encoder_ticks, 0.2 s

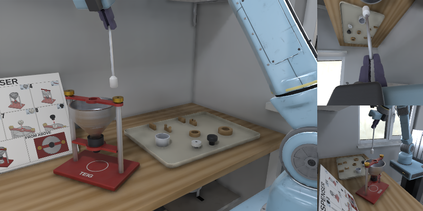R joints -14 25 26 67 -79 117 -120, 556 173 439, 23 -44 -87, 89 46 0, 7. Torso joints 553. Base. Camera -119 508 441, 77 -57 -30, -59 -81 1
1889,2331,2344,2816,1144,3380,682,7,553,0,0,2048

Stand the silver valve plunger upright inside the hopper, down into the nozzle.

1826,2379,2328,2746,1103,3417,653,6,553,0,0,2048
